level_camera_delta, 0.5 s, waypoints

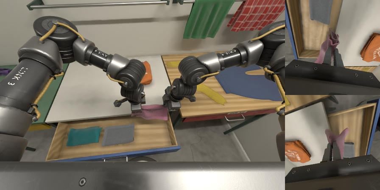R 132 546 322, -16 97 18, 9 20 -98, 6. L -25 545 309, 6 98 20, -9 -20 98, 9. Base. Head 0 54. Camera 1554, 0 81 58, 100 0 0

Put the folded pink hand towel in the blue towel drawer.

R508570461514497504499 L508571459512499501496 B500500500
